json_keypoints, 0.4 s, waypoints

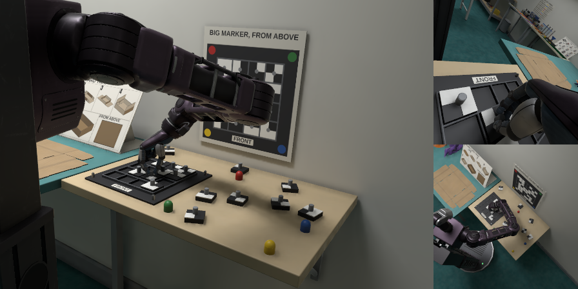R 412 -86 36, -6 -2 -100, -25 97 0, 7, tips 13 28 104, 20 48 105, 6 47 105, -8 35 50, -18 34 45. Base. Camera -483 -465 404, 94 21 -28, 23 -97 6
{"arm": {"points": [418.5, -84.0, 156.2, 415.2, -98.8, 36.4, 408.4, -72.8, 36.4], "thumb": [12.8, 27.8, 104.4], "index": [20.3, 47.5, 105.2], "middle": [5.5, 46.8, 104.9], "ring": [-8.1, 35.3, 49.8], "little": [-18.0, 33.7, 45.5]}, "base": [0.0, 0.0, 0.000]}

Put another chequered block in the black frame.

{"arm": {"points": [416.4, -90.8, 174.0, 415.2, -113.7, 54.3, 404.2, -71.6, 54.2], "thumb": [12.8, 21.8, 104.3], "index": [20.2, 57.3, 105.1], "middle": [5.5, 57.6, 104.7], "ring": [-8.1, 33.3, 52.8], "little": [-18.0, 33.7, 47.5]}, "base": [0.1, -0.1, 0.000]}
